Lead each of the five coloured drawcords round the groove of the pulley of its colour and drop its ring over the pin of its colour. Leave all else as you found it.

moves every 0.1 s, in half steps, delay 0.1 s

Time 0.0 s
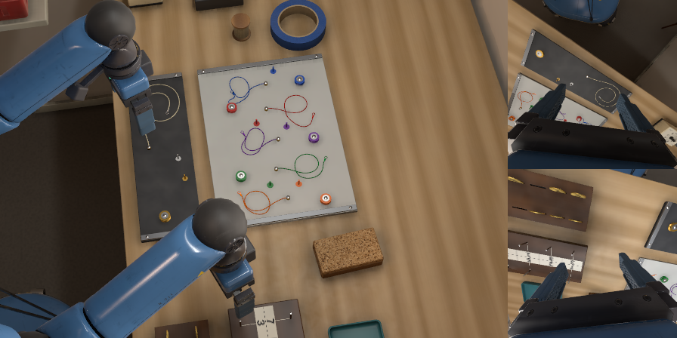C561 R480821374500600500449500586094e416779330 L437810453500600500448500586094e368777421

hold
B501501496
B504505486
R500500500 L500500500 B509509473
B513513461
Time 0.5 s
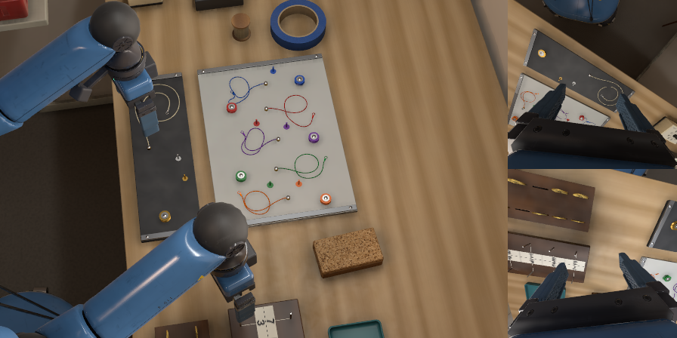C561 R480821372500600500451500587094e415779329 L440810451500600500451500587094e370777422

B517517450
B520520440
B523522433
B525523428
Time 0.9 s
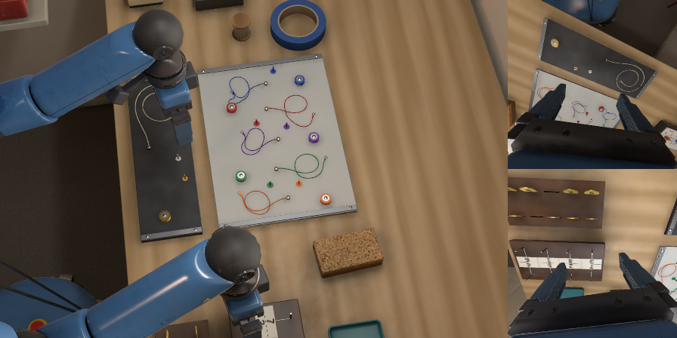C561 R485821362500600500466500594094e414779330 L458810447500600500466500594094e382777428

B525523425
B525523426
B524522430
B522521435
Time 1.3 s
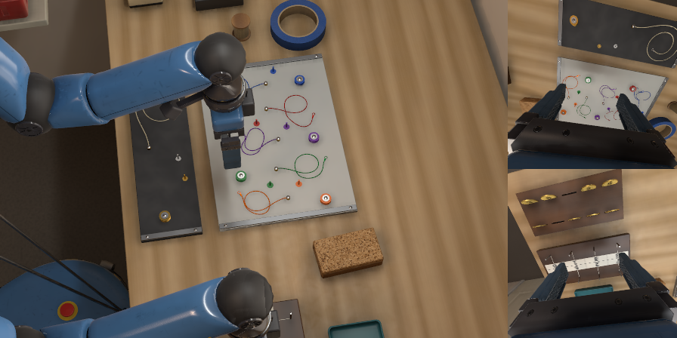C561 R489821346500600500488500599094e412779331 L482810435500600500488500599094e403777434

B518518443
B515515453
B512512465
B507508477
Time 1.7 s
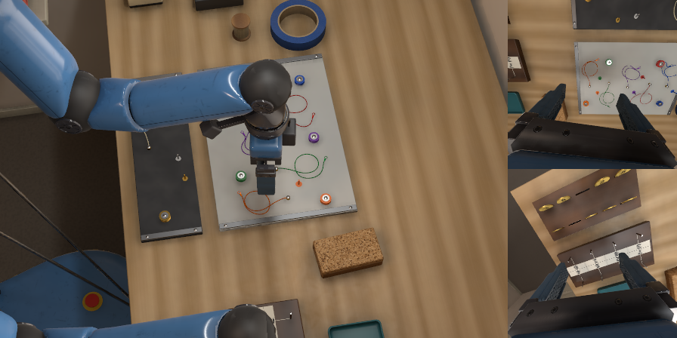C561 R489821335500600500504500600094e411779332 L497810423500600500504500600094e420777435

hold
hold
hold
hold
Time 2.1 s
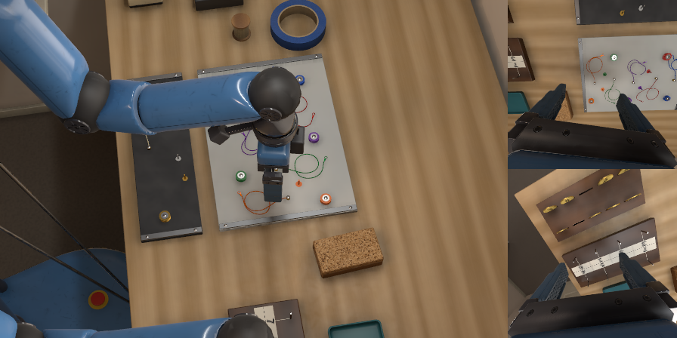C561 R489821333500600500507500600094e411779332 L499810421500600500507500600094e424777435

hold
hold
hold
hold
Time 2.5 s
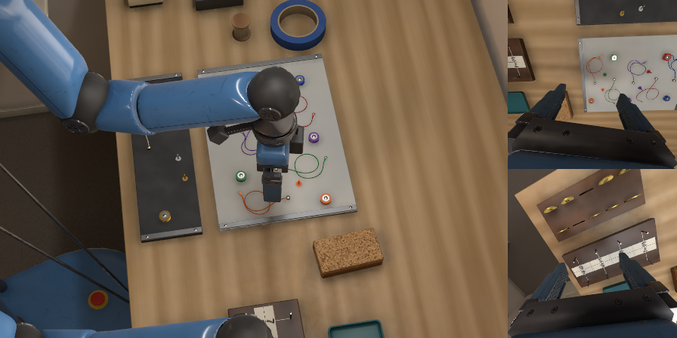C561 R489821333500600500507500600094e410779332 L499810421500600500507500600094e424777435

hold
L497502517500500500460
L496504537500500500460
L490508563500498500460
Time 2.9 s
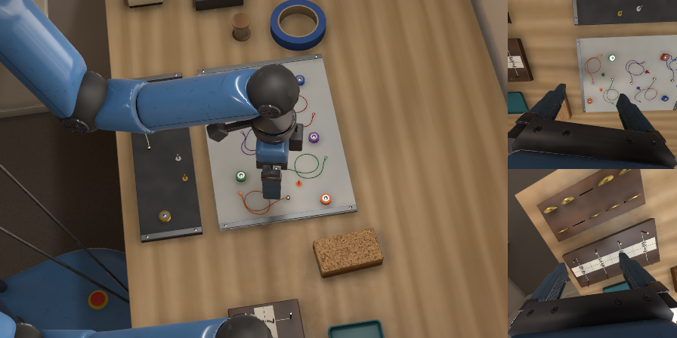C561 R489821333500600500507500600094e411779332 L498810424500600500507500600093e424777435

L485512584500498500460
L479514595500498500460
L474514599500498500460
L469512598502498499465
